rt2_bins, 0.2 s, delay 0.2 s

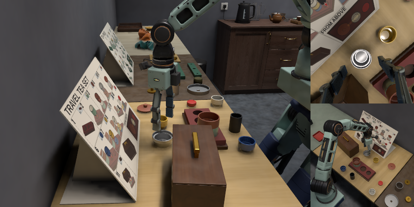R 573 79 96, -1 0 -100, -51 -86 0, 90. Base. Camera 659 846 518, -7 -90 -43, -100 8 0

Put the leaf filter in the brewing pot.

0 128 128 124 128 128 128 90 128 128 128
